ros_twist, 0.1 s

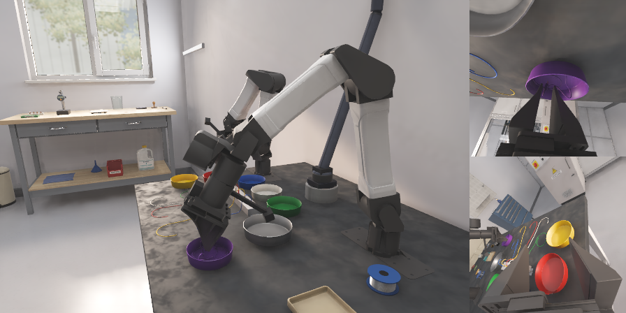R 288 -355 112, 82 49 -31, 31 -82 -48, 75. L 421 170 27, 48 -16 -86, 33 94 1, 20. Camera 568 732 372, -34 -91 -25, -93 36 -2

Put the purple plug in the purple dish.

right_twist: {linear: {x: 0.000, y: 0.000, z: 0.000}, angular: {x: 0.00, y: 0.00, z: 0.00}}
right_gripper: {position: 0.075}
left_twist: {linear: {x: -0.038, y: 0.014, z: 0.125}, angular: {x: 0.00, y: 0.00, z: 0.00}}
left_gripper: {position: 0.024}
